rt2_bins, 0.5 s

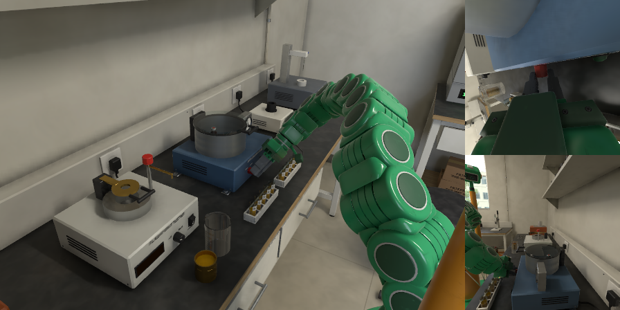R 717 92 42, -11 71 -70, 56 -54 -63, 22. Camera -209 438 653, 84 -24 -49, -26 -97 2

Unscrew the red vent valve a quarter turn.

0 129 128 128 131 134 129 163
